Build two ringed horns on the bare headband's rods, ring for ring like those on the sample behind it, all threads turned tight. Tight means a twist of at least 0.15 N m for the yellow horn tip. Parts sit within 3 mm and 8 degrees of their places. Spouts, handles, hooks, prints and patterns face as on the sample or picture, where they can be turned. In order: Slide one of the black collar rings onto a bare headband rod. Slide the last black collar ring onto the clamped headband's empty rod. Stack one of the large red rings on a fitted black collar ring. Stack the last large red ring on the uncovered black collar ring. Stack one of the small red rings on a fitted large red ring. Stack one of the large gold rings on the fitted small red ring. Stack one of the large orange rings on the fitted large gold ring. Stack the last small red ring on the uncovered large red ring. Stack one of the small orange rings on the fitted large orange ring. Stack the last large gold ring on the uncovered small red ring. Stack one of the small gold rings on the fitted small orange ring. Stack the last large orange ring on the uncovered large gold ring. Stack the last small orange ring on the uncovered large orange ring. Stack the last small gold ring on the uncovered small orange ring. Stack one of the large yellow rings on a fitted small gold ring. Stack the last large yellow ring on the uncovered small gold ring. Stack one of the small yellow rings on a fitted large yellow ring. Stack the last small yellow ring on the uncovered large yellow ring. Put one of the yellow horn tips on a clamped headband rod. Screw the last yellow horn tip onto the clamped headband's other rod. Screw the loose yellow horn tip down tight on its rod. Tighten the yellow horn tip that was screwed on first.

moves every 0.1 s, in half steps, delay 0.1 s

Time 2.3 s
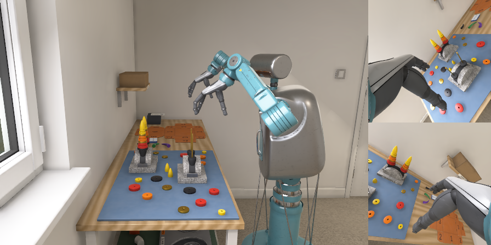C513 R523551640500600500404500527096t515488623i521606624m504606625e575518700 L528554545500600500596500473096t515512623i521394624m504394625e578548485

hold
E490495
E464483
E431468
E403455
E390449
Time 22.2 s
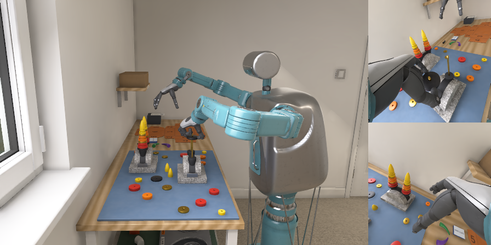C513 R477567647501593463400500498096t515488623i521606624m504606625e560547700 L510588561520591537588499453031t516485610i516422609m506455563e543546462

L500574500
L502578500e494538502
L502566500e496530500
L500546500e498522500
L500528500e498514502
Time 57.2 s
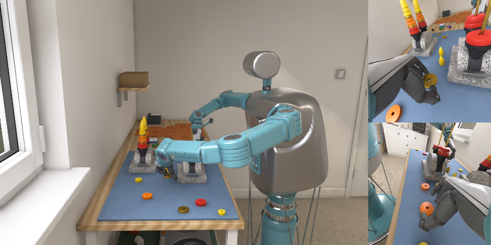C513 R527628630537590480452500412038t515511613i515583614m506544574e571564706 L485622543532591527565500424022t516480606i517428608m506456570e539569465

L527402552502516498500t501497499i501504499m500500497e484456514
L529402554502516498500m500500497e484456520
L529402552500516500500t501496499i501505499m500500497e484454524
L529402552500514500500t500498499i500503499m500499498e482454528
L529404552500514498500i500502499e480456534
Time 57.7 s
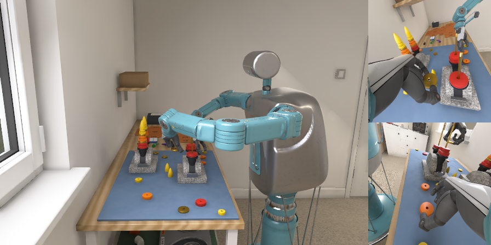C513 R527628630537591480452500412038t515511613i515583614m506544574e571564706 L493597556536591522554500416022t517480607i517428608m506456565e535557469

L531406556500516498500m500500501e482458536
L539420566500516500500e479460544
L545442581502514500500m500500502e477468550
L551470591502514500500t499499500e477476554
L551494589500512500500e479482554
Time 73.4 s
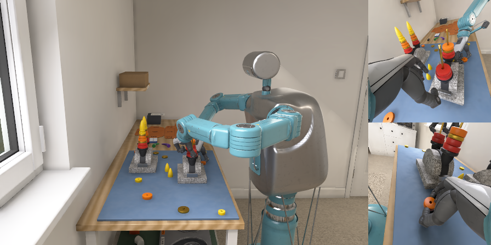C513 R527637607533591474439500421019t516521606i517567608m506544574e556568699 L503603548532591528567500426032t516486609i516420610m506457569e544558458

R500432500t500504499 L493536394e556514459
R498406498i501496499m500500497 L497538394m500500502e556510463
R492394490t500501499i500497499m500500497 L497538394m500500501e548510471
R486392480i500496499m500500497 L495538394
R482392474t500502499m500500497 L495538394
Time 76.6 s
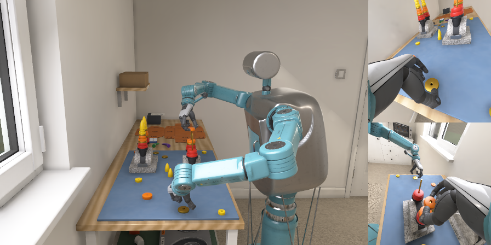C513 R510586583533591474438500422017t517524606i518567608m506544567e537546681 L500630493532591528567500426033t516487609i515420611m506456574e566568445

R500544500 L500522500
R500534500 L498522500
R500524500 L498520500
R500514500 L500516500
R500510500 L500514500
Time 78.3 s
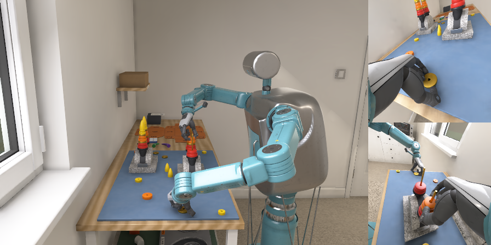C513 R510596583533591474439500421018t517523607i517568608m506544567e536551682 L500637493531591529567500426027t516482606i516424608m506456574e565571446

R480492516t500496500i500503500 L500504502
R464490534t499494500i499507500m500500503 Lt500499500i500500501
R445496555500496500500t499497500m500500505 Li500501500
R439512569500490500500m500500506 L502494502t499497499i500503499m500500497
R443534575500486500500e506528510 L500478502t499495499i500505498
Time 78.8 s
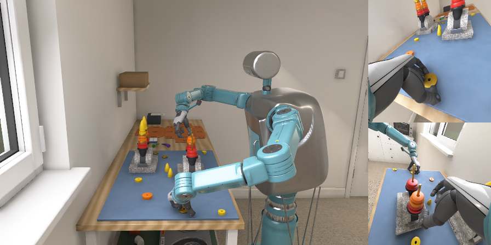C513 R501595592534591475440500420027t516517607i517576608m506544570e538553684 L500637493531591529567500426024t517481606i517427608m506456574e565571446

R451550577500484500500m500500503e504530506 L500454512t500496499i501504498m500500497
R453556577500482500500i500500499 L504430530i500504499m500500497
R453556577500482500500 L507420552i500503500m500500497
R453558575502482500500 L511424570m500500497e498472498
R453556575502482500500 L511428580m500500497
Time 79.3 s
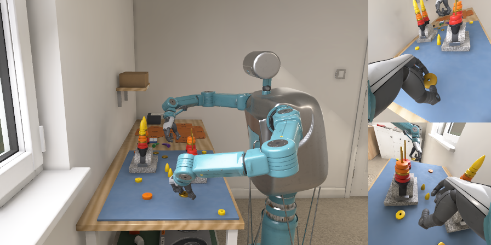C513 R489608612538590479453500412028t516517607i517576607m506544574e538562685 L501623501531591528567500426023t516479606i516427608m506456569e567567444

R453556575502480502500 L511428582i501505499m500500497
R455558573500482502500 L511430582t501496499i501506498m500500497
R459562566500484502500 L511430584
R469560550502488500500 L511430584t500495499i501506498m500499498
R484552528 L513430582e464470520
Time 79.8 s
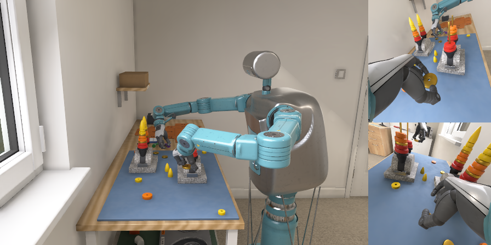C513 R478623630540590485467499406028t516517607i517576607m506544574e532570676 L504604523531591528567500426022t517479606i517427607m506456564e562561446

R492536510 L513428582
L513428582m500500499
R498504502 L511430584
L511430582
L511438586e451460545
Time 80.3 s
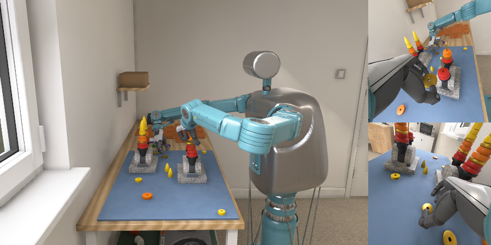C513 R476630633541590487469500405028t516517607i517576607m506544574e530574670 L508586544531591528567500426023t516479606i517427607m506455563e551553453

L513452590e451460551
L511480574500502500500e459470548
L505512544t501496499i501505499
L502526518i500504499
Lt501498499i500503499m500500501
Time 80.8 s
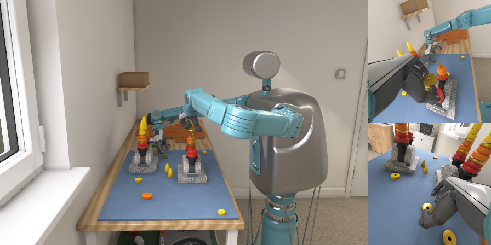C513 R476630633540590487468500405028t516517607i517576607m506544574e530574670 L510580562532591528567499425023t517479606i517427608m506455563e541545464

L500506500m500500502
R500500500 Lm500500503
L500500500
hold
hold
hold
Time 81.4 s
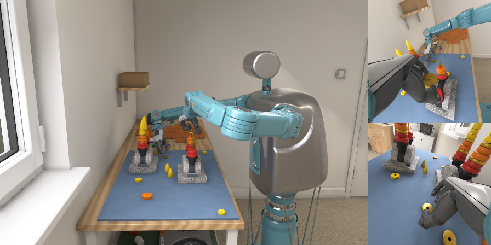C513 R476630633540590487468500405028t516517607i517576607m506544574e530574670 L510581562531591528567500426023t517479606i517427608m506455566e540547464

R500502500 L500502500
R500504500 L500504498
R500504500 L500506498
R500504500 L500506500
R500504500 L500508500
R500504500 L502510500
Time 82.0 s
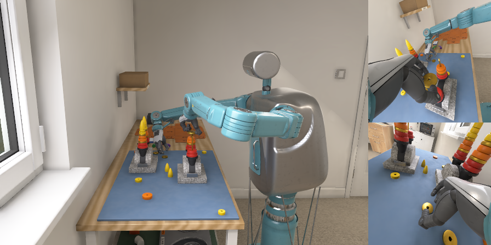C513 R476630633540590487468500405028t516517607i517576607m506544574e530574670 L510582562531591528567500426023t517479606i517427608m506455566e540547464

R500504500 L500512500
R500504500 L500514500
R500506500 L500522500
R500506500 L500534500t499498500m500501501
R500512500 L500550500
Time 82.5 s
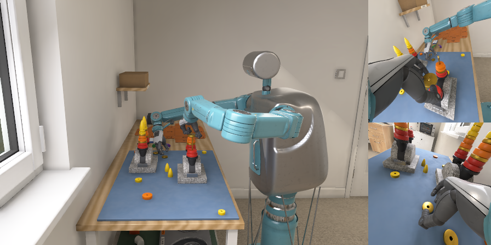C513 R476632633540590487468500405028t516517607i517576607m506544574e530575670 L510587562531591528567500425023t518479606i517427607m506455566e540549464

R500520500 L500560498
R500524500 L500554500
R500520500 L500544500
R500516500 L500528500
R500514500 L500518500e500500500
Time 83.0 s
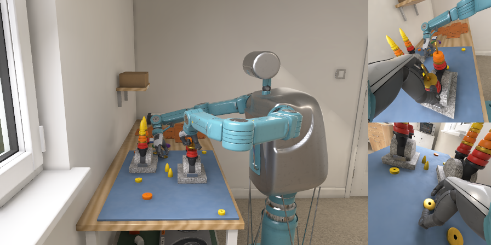C513 R476636633540590487468500405028t516517607i517576607m506544574e529577668 L510600562532591528567500425023t517480607i517427607m506456567e540555463

R500510500 L500512500
R500506500 L500508500
hold
Rt499500500 L500502500
hold
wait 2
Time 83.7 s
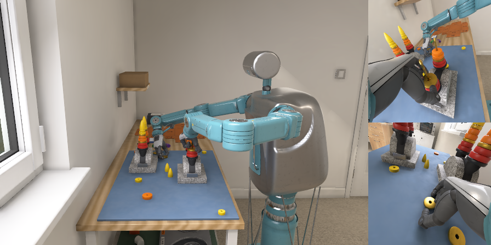C513 R476638633540591487468500405027t517518607i517576607m506544574e529578666 L510602562531591528567500425023t517480607i517427607m506456567e540555463

R502504500500498500500t500503500i500498501 Li500502500
Rt500505500i500495501 L500502500500498500500t500499500i500501500
Lt500501500i500499500
Ri500495500 L496500498t500502500i500499500
Rt500502500i501495500 L486494490t499502500i500498500
Ri501495500 L472488476t498503500i499498500
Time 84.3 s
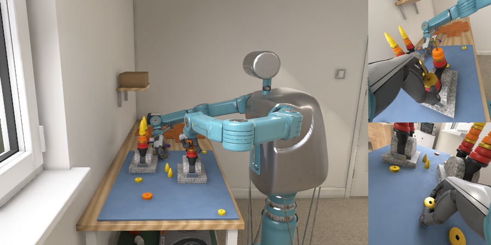C513 R476638633540591487469500405020t517522606i517571608m506544574e529578666 L510602561531591528567500426025t517481607i516426608m506456567e540555463

R500504500t499497500i501495500 L452490457t499505502i499495502m500500501
R500500500t499499500i499500500 L437496441500498500500m500500504
R500486500t499502499i500499499m500500499e500486510 L429514433500494500500m500500506
R502464498t500506499i500498499m500500497 L429530431500492500500
R512436482500504500500t500505499i501496498 L431542431500492500500m500500504
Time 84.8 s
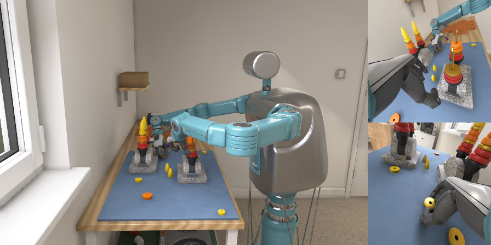C513 R476636633540591487469501405018t517522606i517567607m506544574e529577667 L496602548531591529569500428032t515486609i515421609m506457571e542558460

R526418464498508500500t500501500i500498499m500500497 L433544433500490500500
R537412448498512500500t500501500i500497499m500500497 L433546433500490500500e496518506
R545416439498514500500t500502500i500496499m500500497 L431544433498490500500
R547418433500516500500t500503499m500500497e527456542 L431544433498492502500
R549420433500516500500i501495499m500500497e522456532 L433548435498492502500
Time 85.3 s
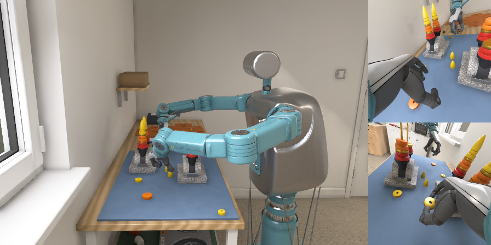C513 R484615621539591484461500408017t517524607i517567607m506544569e536567681 L478613531529590532575499434032t515486609i515421610m506457574e542564461

R549420433498516498500t500503499i501494498m500500497e516458522 L437550439500492502500
R549420433498516498500t500504498m500500497 L447552447500492500500
R547420433498514498500i501493497m500500497 L464550466
R547420433498514500500m500501498 L482542482498496500500
R547420433500516500500m500501498 L496526494
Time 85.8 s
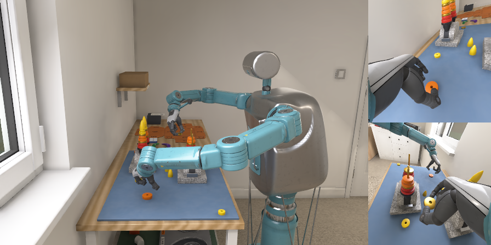C513 R496595603536591478448500414016t517525607i517568608m506544564e540556686 L465626518527590533578500438032t515486609i515421610m506457574e537572468

R549420433500516500500e498446490
R551430429498514498500e494444482 L500502502500500502500
R549450429498510498500
R535488448
R518520472500502500500
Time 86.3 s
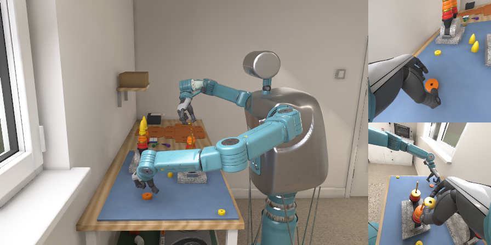C513 R509578585533591474439500421017t517525607i517568608m506545563e539544683 L464628518526591533579500438032t515486609i515421610m506457574e537573468

R506524492
Rt499502499i501495498
R500502500t499500499i500497499m500500501
Rm500500502
Rm500499503
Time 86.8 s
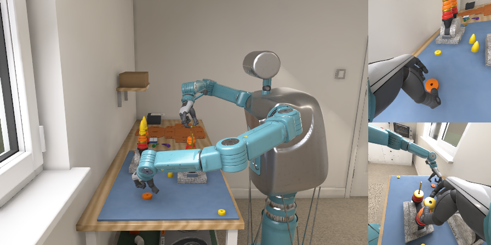C513 R510581583533591474438500421017t517524606i517568608m506545563e537544681 L464628518526591533579500438032t515486609i515421610m506457574e537573468

Ri501497499
hold
hold
R500502500 L500502500
R500504498 L500504500
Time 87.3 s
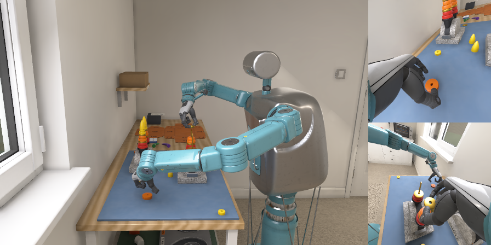C513 R510581583533591474438500421017t517524606i518567608m506544566e537544681 L464628518526591533579500438032t515486609i515421610m506457574e537573468

R500506498 L500504500
R500506500 L500504500
R500508500 L500504500
R500510500 L500504500
R500510500 L498504500
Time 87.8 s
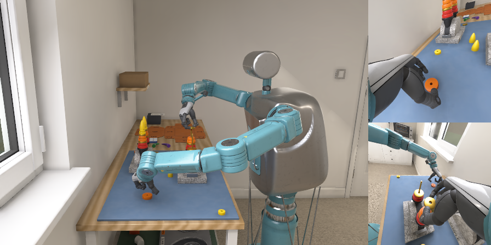C513 R510583583533591474438500421017t517524606i518567608m506544566e537544681 L464629518526591533579500438032t515486609i515421610m506457574e537574469

R500512500 L498506500
R500522500 L500514500
R500532500 L500522500
R500534500 L500524500
R500530500 L500522500
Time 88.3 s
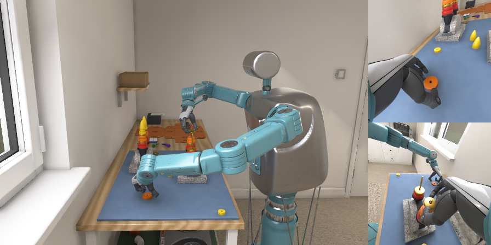C513 R510589583533591474438500421017t517524606i518567608m506544566e537547682 L464633518526591533579500438032t515486609i515421610m506457574e537575470

R500520500 L500518500
R500514500 L500516500
R500510500 L500510500
R500508500 L500506500
hold
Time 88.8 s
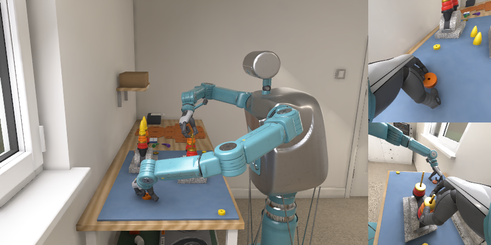C513 R510593583533591474438500421017t517524606i518567608m506544566e537549682 L464637518526591533579500438032t516486609i515421609m506457574e537578471

L500504500
Li500499500
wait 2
Ri500498499m500500501 Lt501495498i501505498
Rt499500500i500499500m500499500 L502504500500498500500
Rt500499500i500501500m500500499 L502506500
R498498502t500498500i500502500m500500499 L502506500t500496499i500505500
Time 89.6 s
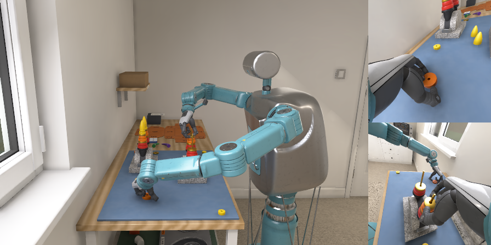C513 R510593583533591474438500421017t516524606i518568608m506543566e537550682 L464637518526591533579500439026t516482607i516425608m506457574e537578471

R486492512t500497500i500503500 Lt500496500i500505500
R470486528500502500500t500496500i500503500e510496512 Lt500496500i500505500
R451488551500508500500t499495501i499507500m500500504e518498520 Lt500499500i500499500
R439492573500514500500t500497500m500500506 L502504500t500500499i500502499
R441508589500522500500m500500506 L502490500t500498499i501504498m500500498
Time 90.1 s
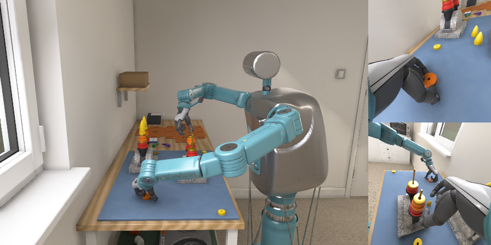C513 R503591590532591473435500424026t516518607i517574608m506543567e538549684 L464637518525591533579500439022t516479607i516427608m506457573e537578470

R447524595500528500500m500500505 L504472502t500496499i501507498m500500497
R447534595500532500500 L512442512t501497500i501505499e506464476
R443534591500532500500m500500502 L526424526500504498500i500504500m500500497
R437536585502532500500e522510518 L540420538500506498500m500500497
R431538579502534500500m500500501e510506508 L549426549500506500500t500497499m500500497
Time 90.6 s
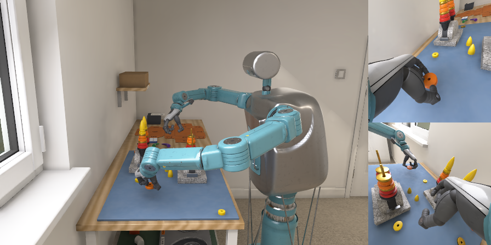C513 R488598614525590465418500443027t517518606i517576608m506543573e548554694 L468625522527591533578500438021t517479607i517429608m506456570e539572466

R423540571500536500500e500508500 L555430553500508500500i501504498m500500497
R417540563500536500500 L557428555502508500500t500496498i501505498m500500497
R413542557502536502500 L555428555502508498500i501506498m500500497
R409542553502536502500 L555430553500508498500t500495498
R409542551500536500500 L555428553500508500500m500499498
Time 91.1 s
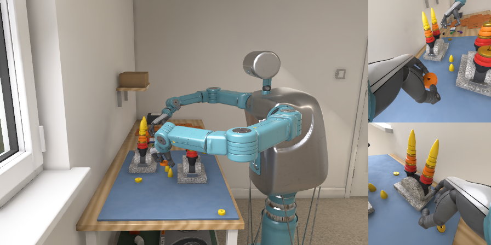C513 R466608631513591459404500471027t517518606i517576608m506543574e547557693 L482606535529591531574500433020t517479606i517429608m506456565e543562460

R409542551500536500500 L555428555500508500500e502460498
R409540551502536502500 L555428555502508498500e498458504
R409542549502536502500 L555428555502508498500
R415544545500534502500 L555430553500508500500
R426550539500530502500 L555432555500506500500
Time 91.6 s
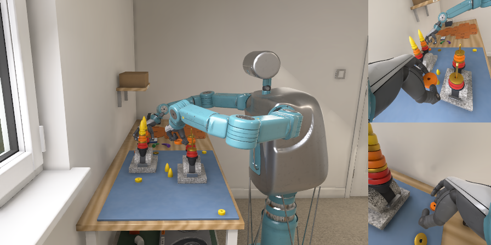C513 R443619645500590457400501502027t517518606i517576608m506543574e537562683 L497587549530591529570500428021t517478606i517429608m506455563e543552460

R450550525502520502500 L559444559500506500500
R476544510 L559464557
R492528502 L542496538
R498512500500502500500 L520522518502502498500
L506524504
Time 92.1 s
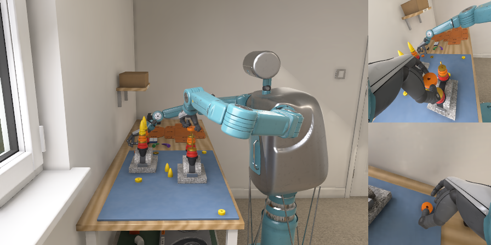C513 R434629650494591458401500514027t517518606i517576608m506543574e531570673 L510579562531591528567500426021t517478606i517429608m506455563e541545464

Lt499497499i501505498m500499499
L500502500t499499499i500503499m500500501
hold
Lm500501503
hold
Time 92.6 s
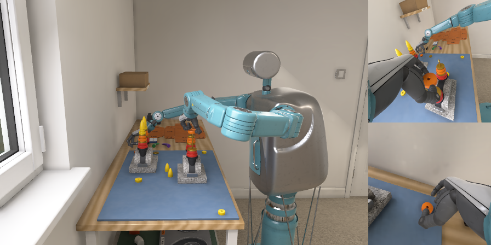C513 R434629650494591458401500515027t517518606i517576608m506543574e531570673 L510581562532590528567500425021t516479606i517429608m506455564e540547464

hold
R500502498
R500504498 L498502498
R500506500 L498504498
L498506500
R500504500 L500508500e500494502
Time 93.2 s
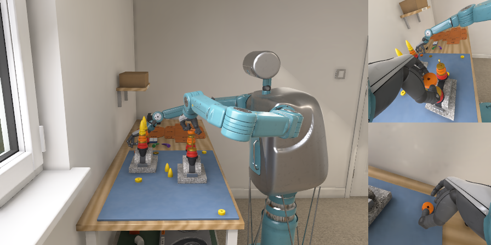C513 R434630650494591458401500515027t517518606i517576608m506543574e531571673 L510582562532590528566500425021t516479606i517429608m506456566e540547464

R500504500e498496500 L500510500
R500504500 L500510500
R500504500 L500514500
L500522500
R500506500 L500532500
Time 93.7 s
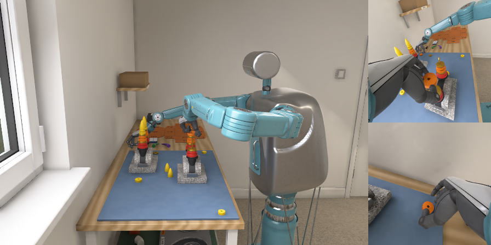C513 R434631650494591458401500514027t517518606i517576608m506543574e531571673 L510584562532590528566500425021t516479606i517429608m506456566e540547464

R498512500 L500548500
R500522500 L500558500
R500524500 L500552500
R500520498 L500534500
R500516500 L500520500
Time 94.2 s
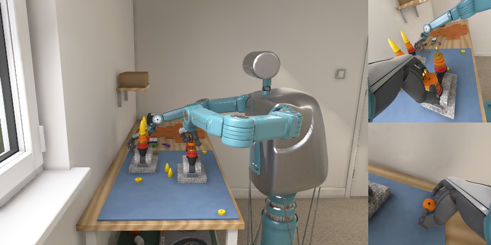C513 R434635650494591458401500515027t517518606i517576608m506543574e530573671 L510596562532590528566500425021t516479606i517429608m506456566e540553463

R500514500 L500512500
R500510500 L500508500
R500506500 L500506500
hold
hold
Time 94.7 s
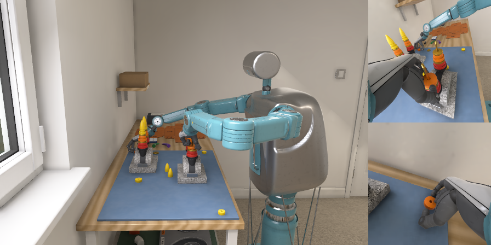C513 R434637650494591458401500515027t517518606i517576608m506543574e530575670 L510599562532590528566500425021t516479606i517429608m506456566e540555463

R500504500500498500500t500502500i500497499 L498502500500498500500t500499500m500500501
R500502500t500505500i500495499 Li500501500m500500501
Ri500495500 Lt500501500i500499500m500500499
Ri500495500 L498500498t500502500i500498500m500500499
Ri500495500 L488494490i500498500
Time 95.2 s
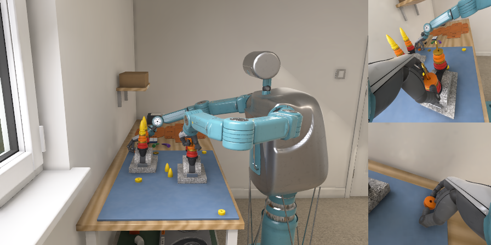C513 R434637650494591458401500514021t516521606i517572607m506543574e530575670 L510599562532590529567500426022t517479606i517428608m506456567e540555463

Ri501495500 L470488480t499503500i500498500
Rt500497500i500499500 L444492471500496500500t499505502i499494501m500500502e500498500
R500500498t500499500i500499499m500500499 L422502469500492500500t499504501m500501505e492502510
R500484498t500502499i500497498m500500497 L410520479500488500500m500500506e482510520
R502462498500498500500t501506499i501494498 L406538493500484500500m500500505
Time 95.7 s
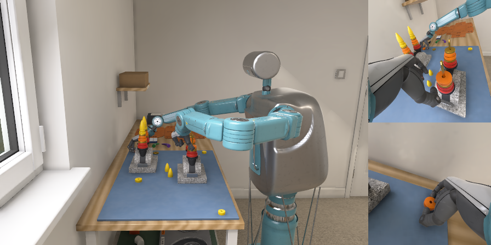C513 R434637650494591458401500514020t516521606i517568608m506543573e530575670 L500598556531590529569500428030t516484608i516422609m506456568e540555463

R514434492500490500500t501504499i501496499m500500497 L408548501498482500500m500500504
R530414480500482500500t500501500i500498500m500500497e521444546 L408548503498482502500
R548406471500474500500t500501500m500500497e527442550 L408550501500482502500
R556408463498468498500t499502499i500497499m500500497e529452544 L408552501500482502500
R560410461498464498500i501496499m500500497e530460538 L406552503500480502500
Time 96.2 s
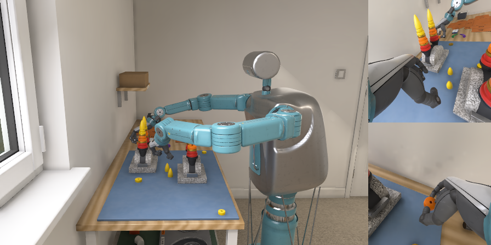C513 R439620646499591458400500503017t517523606i517567607m506543568e534564679 L475609556527590533579499438031t516485607i516421609m506457574e532561473

R560410461500464500500t500503499m500500497 L408552503500480502500
R560408459500464500500t500503499i501495498 L416552503500482502500
R560408459500464498500t500504499i501494498m500501498 L428556501498486502500
R561410457498464498500 L452554501498490502500
R563414455498464498500m500501498 L476546502
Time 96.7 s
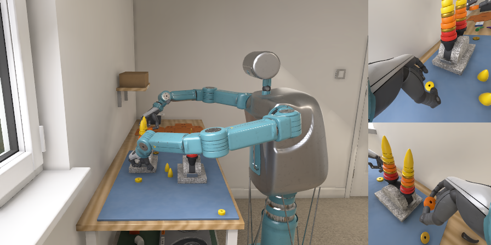C513 R456597636512591460404500472017t517524607i518568608m506544565e541555687 L453623556522590537587499451031t516485607i516421609m506457574e525570490

R565422445498466500500e506466502 L492526500
R567434433500470500500e502468498
R567452421500474500500e496480494
R565468413500476498500e496484492 L500502500
R563482407498480498500
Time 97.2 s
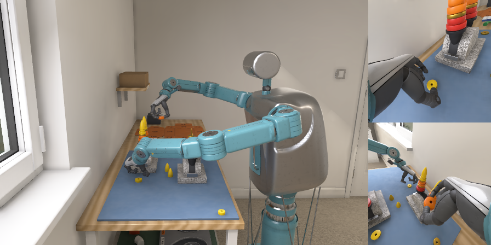C513 R473579620522591465416500447017t517524607i518568608m506545563e542548688 L450629556520591537588500453031t516485607i516421609m506457574e524574495

R561492403498482498500
R561498401498484500500
R559500401500486500500e476486470
R559500401500486500500e474480464
R559500399500484500500e473478458
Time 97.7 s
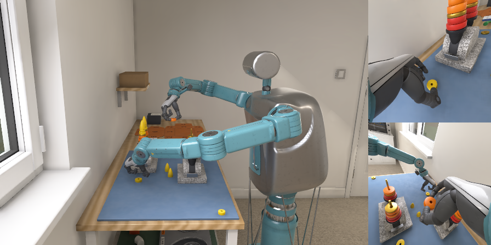C513 R489577595528591468425500434017t517524607i518568608m506545563e538545682 L450629556520591537588500453031t516485607i516421609m506457574e524574495

R561500401498484500500t500503499e471480452
R561500401498486500500t499501499i500496498
R559502403500486500500t499500499m500500502
R555504409500488500500
R539518436500490500500t500500499i501497499m500500503
